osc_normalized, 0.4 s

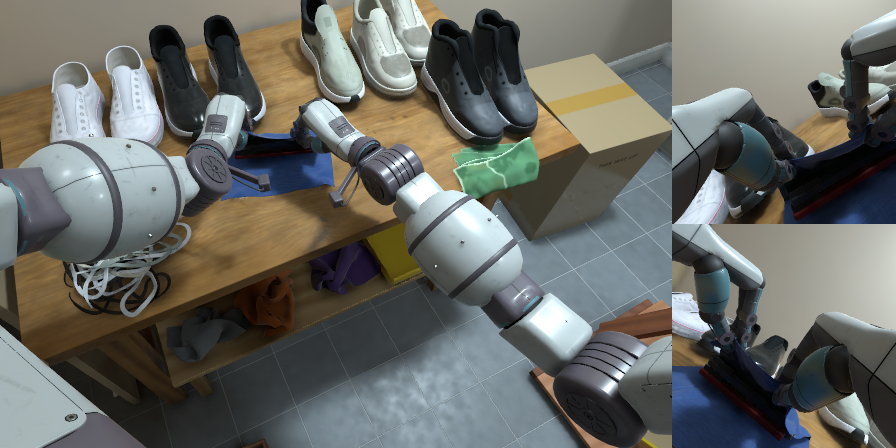R 803 -15 825, 67 19 -72, 71 11 70, 0, tips 21 47 155, 29 63 155, 6 60 154. L 847 93 840, 53 -28 -80, -73 34 -60, 0, tips 22 -49 154, 31 -64 155, 5 -59 154. Base. Camera 169 221 1495, 50 -25 -83, -43 -90 1

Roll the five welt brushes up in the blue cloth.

[0.009, 0.001, 0.012, -0.001, 0.005, -0.006, 1.00, 0.002, 0.007, -0.001, 0.002, -0.006, -0.006, -0.002, -0.006, 0.001, 0.013, -0.004, 0.003, 0.004, 0.015, -0.014, 1.00, 0.000, 0.000, 0.000, -0.001, 0.002, -0.006, 0.000, 0.000, 0.000, 0.000, 0.000, 0.000]
